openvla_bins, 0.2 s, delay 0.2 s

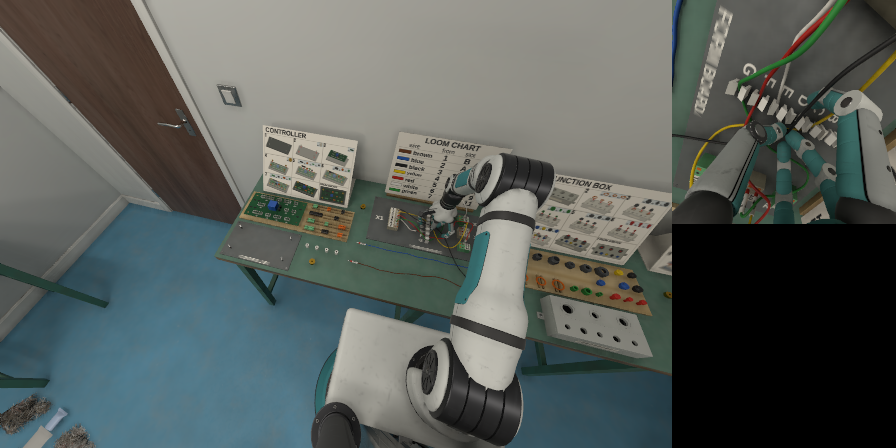R 422 8 1048, 0 56 83, 62 -65 43, 9, tips 0 -9 147, 53 -17 146, 6 8 147, -11 15 147, -53 -17 146. Base. Camera 1760, 0 -55 -83

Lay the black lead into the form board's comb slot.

127 129 130 128 128 128 12 128 128 128 128 128 128 128 128 128 128 128 128 128 128 128 128 128 128
